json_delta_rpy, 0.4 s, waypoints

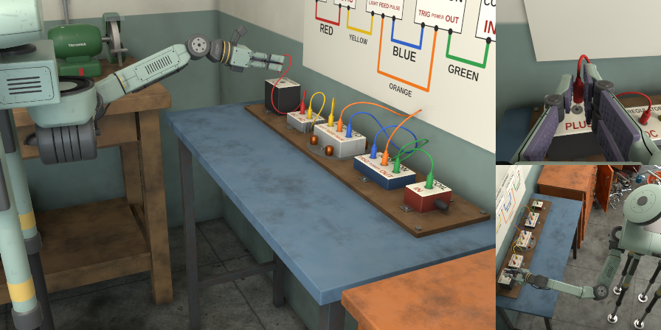R 845 407 165, 97 -10 -24, -9 -100 3, 12. Base. Camera 235 -1085 542, 30 86 -41, 94 -33 -1

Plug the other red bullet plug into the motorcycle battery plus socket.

{"arm": {"position": {"x": 6.6, "y": -0.6, "z": -7.4}, "rotation": {"roll": 0.7, "pitch": -5.8, "yaw": 1.0}, "grip": 0.00}, "base": {"forward": -0.1, "left": 0.0, "turn_left": 0.0}}
